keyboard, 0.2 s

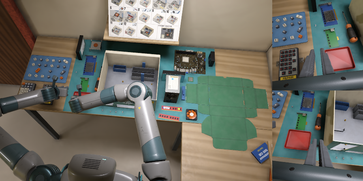R -294 1401 670, 7 82 57, 99 -1 -12, 8. L -463 1422 741, 7 82 57, 99 0 -12, 18. Base. Camera 2401, -1 89 45, 100 1 0

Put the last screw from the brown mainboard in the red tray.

R> a3 f46 w4 x8
